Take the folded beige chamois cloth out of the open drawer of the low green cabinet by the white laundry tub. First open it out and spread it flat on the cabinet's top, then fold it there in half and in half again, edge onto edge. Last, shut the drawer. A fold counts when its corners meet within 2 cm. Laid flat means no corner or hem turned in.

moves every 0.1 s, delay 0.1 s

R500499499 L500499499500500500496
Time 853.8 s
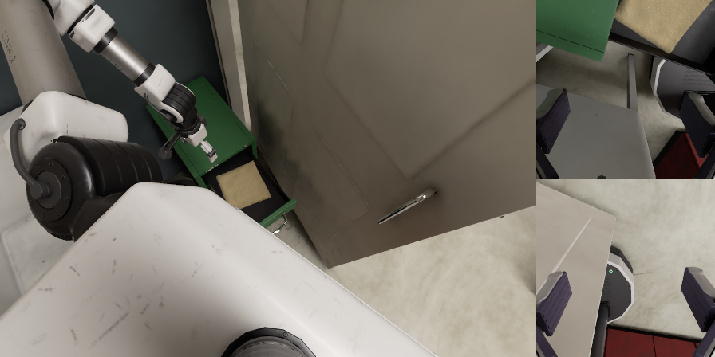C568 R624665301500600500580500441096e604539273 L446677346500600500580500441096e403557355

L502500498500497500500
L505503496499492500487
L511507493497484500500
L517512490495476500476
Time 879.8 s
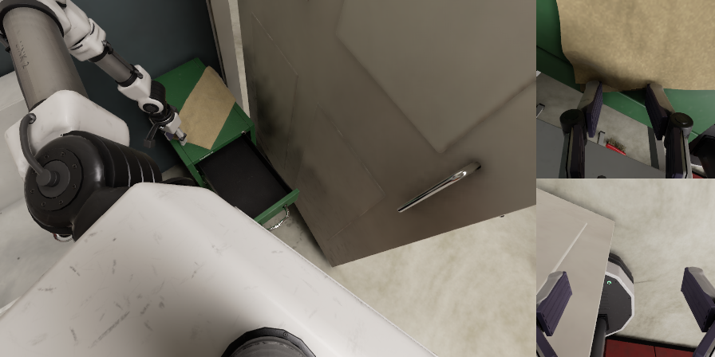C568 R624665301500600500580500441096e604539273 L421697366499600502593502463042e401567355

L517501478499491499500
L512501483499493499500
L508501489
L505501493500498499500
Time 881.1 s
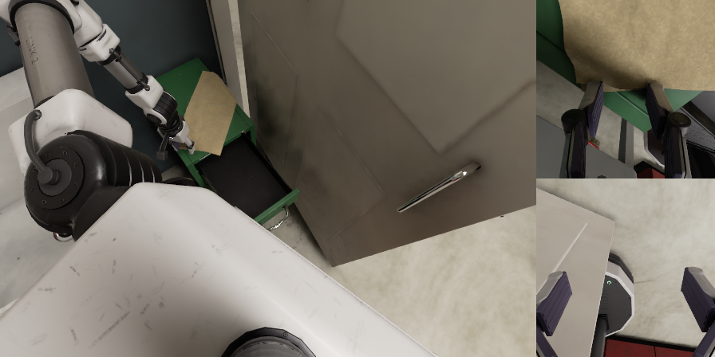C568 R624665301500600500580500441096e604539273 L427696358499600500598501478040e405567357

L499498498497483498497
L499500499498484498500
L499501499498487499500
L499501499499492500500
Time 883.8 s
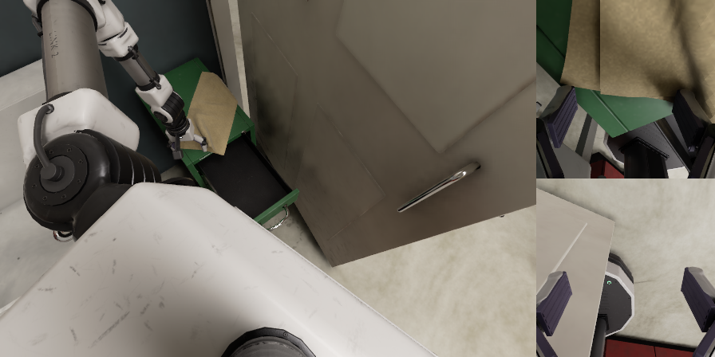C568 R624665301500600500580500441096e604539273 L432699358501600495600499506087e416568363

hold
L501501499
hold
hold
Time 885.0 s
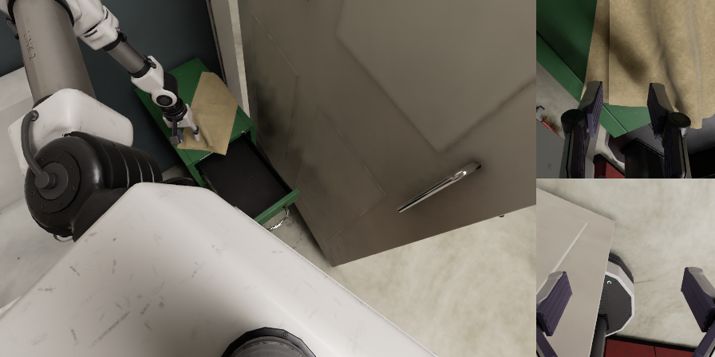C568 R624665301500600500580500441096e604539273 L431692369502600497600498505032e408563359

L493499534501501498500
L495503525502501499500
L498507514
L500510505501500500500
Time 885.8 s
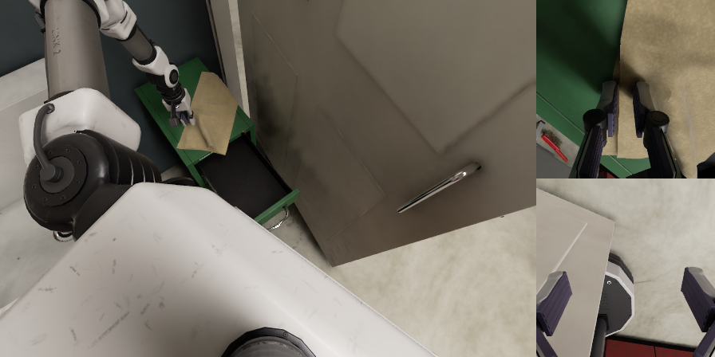C568 R624665300500600500580500441096e604539273 L428696385505600498600495505014e418566363

L500498498500500500497
L500498498500500500496
L500498498500500500509
hold
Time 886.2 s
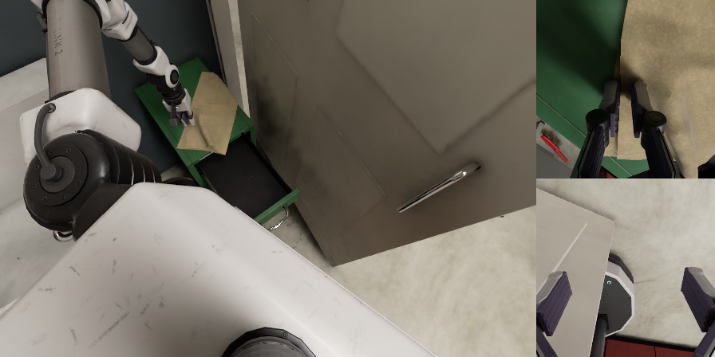C568 R624665301500600500580500441096e604539273 L428696385505600498600495504010e418567363

hold
L500499498
L500502498502500499500
L500504498503500499500
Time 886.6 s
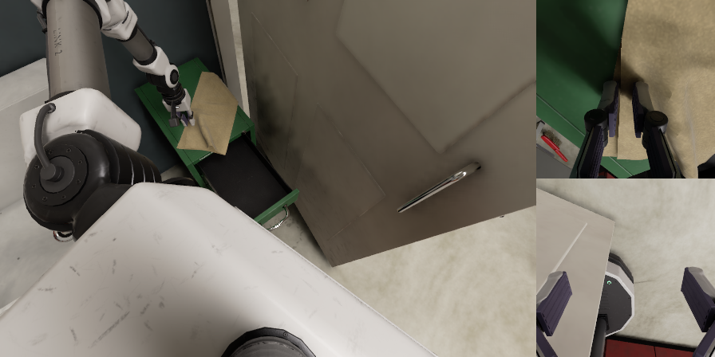C568 R624665301500600500580500441096e604539273 L428696385505600498600495505013e418567363

hold
L500502497501500500506
L501501497
L503501498501500501516
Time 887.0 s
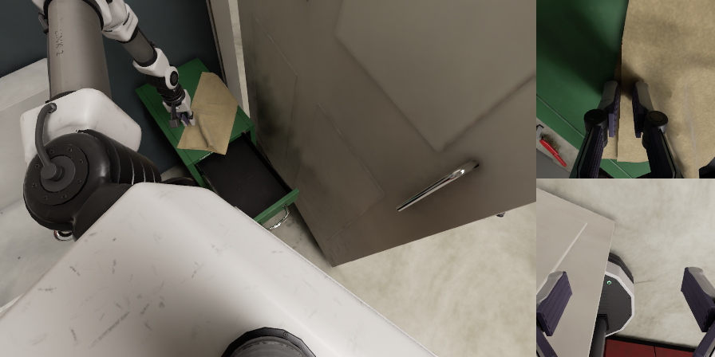C568 R624665301500600500580500441096e603540274 L427697386505600501600495504013e418567364

L505500498
L506499497500500501511
L507499497500500501500
L507500497500500502510
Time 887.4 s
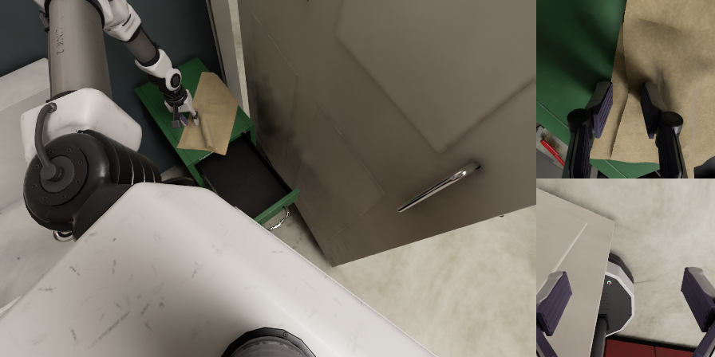C568 R624665301500600500580500441096e604539273 L429697385504600501600496505037e420567364

L507500497
L507500498500500501511
L507501498
L506501498500500500510
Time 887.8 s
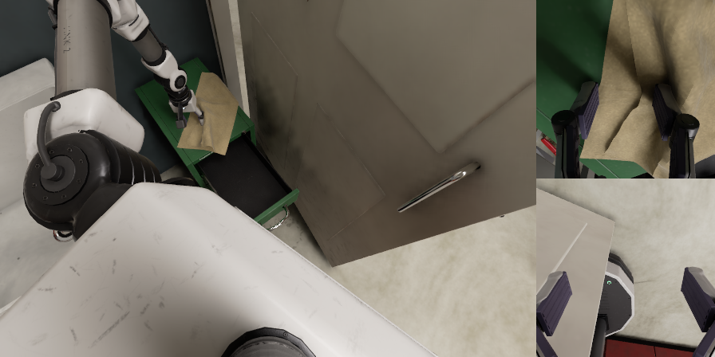C568 R624665301500600500580500441096e604539273 L432697385502600501600498505058e424567365

L506501498
L506500498501500500507
L506500498
L505500498
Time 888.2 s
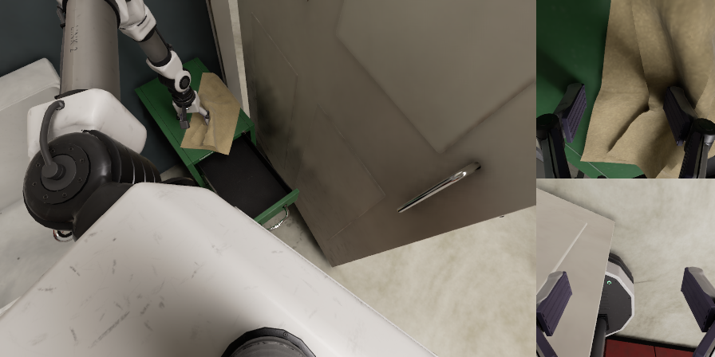C568 R624665301500600500580500441096e604539273 L434698385502600501600498505074e427567366

L503500498
hold
L500500497
hold
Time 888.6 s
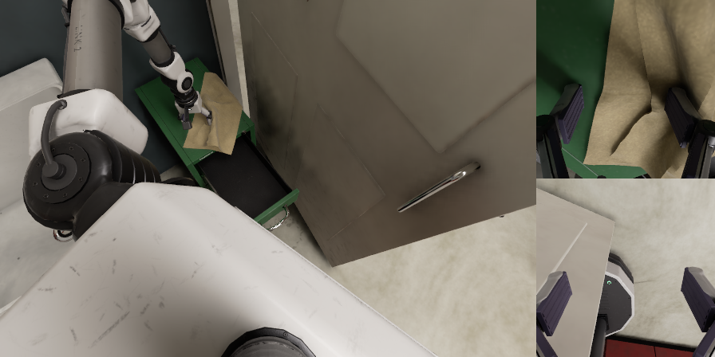C568 R624665301500600500580500441096e604539273 L435699385502600501600498505075e429568367

hold
L500492498500501500500
L500484498500502500500
L499478500500509501500
L498477502500518501500
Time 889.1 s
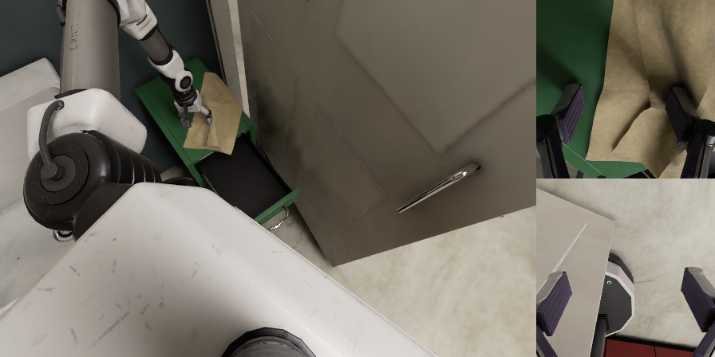C568 R624665300500600500580500441096e604539273 L435696385502600501600498503074e426565366

L497484504499529501500
L496492507499537501500
L496497508499542502500
L496498508499542502503
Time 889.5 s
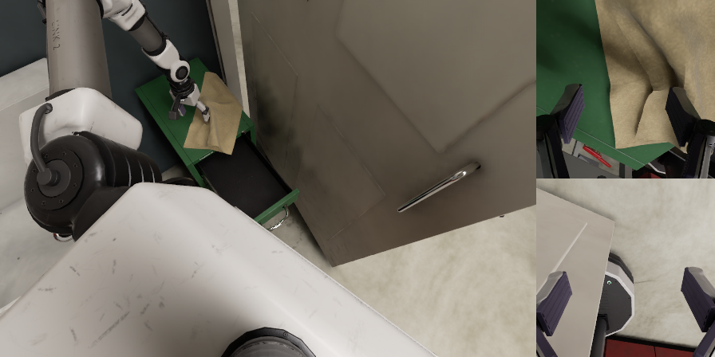C568 R624665301500600500580500441096e604539273 L434690388500600500595500468074e422561364

L496498508499543502500
L495499508499543502500
L495499509500542502500
L496499509500541501500
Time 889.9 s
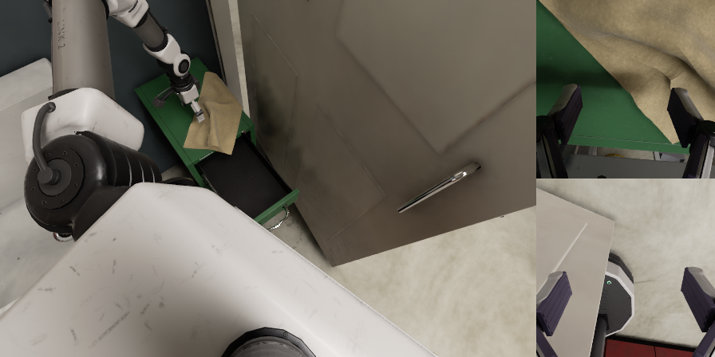C568 R624665300500600500580500441096e604539273 L432690392497600499561501420077e424562365

L497502507499537501500
L498507504499531501500
L499512502500522501500
L499515500501516501500
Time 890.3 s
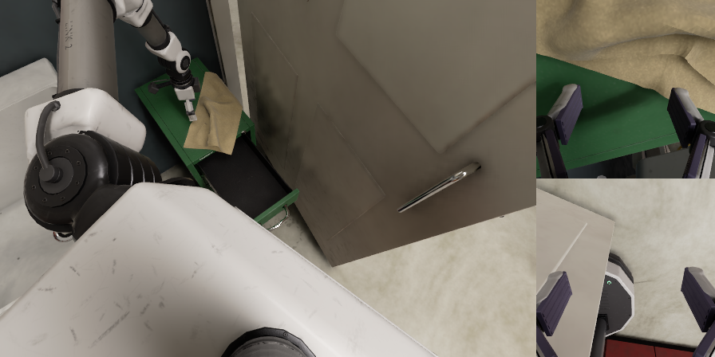C568 R624665300500600500580500441096e604539273 L431692395496600499514500401077e427564366

L500513499500511501500
L500509498500507500500
hold
L499500498501501500500
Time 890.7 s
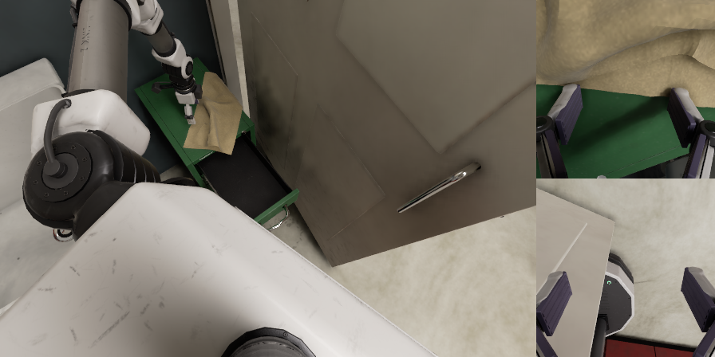C568 R624665300500600500580500441096e604539273 L431698395495600500497500400077e432569367

hold
hold
hold
L500499499
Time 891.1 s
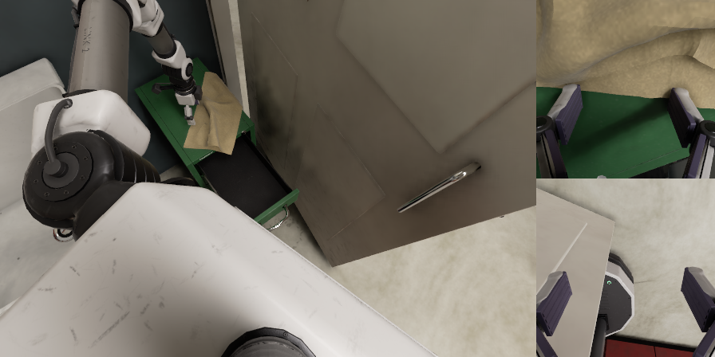C568 R624665300500600500580500441096e604539273 L431698395495600501496500400077e432570367

L499501499
L499503498
L499503498
L500502498500499500497
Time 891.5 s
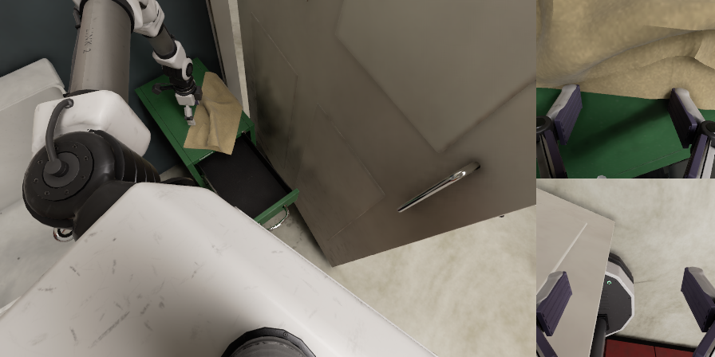C568 R624665301500600500580500441096e603539273 L430699396495600501496500400078e432571368

L501501499500498500507
L503501500500496501500
L505501501500493501500
L507501503500490501500
